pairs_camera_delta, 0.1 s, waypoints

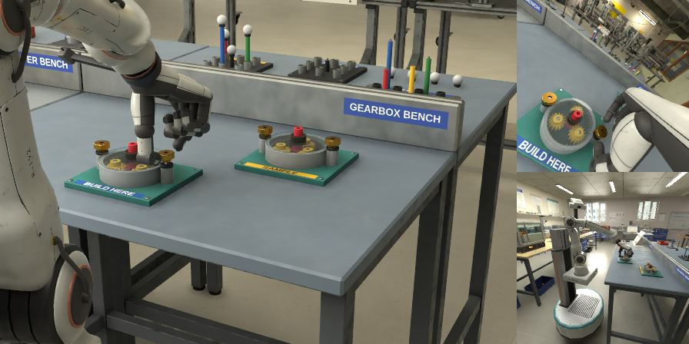R -157 -26 1376, 2 91 41, 47 -37 80, 29, tips 23 32 158, 23 102 159, 9 63 96, -14 59 84, -31 57 77. Base. Camera 536, 0 -93 -36

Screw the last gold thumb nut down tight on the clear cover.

position x=+0 y=-6 z=-2 grip=+14 thumb thumb_x=-1 thumb_y=-11 thumb_z=+18 index index_x=-1 index_y=+8 index_z=+18 middle middle_x=+0 middle_y=-1 middle_z=+8 ring ring_x=+0 ring_y=+0 ring_z=+5 little little_x=+0 little_y=-1 little_z=+3 | base forward=+0 left=+0 turn_left=+0.0
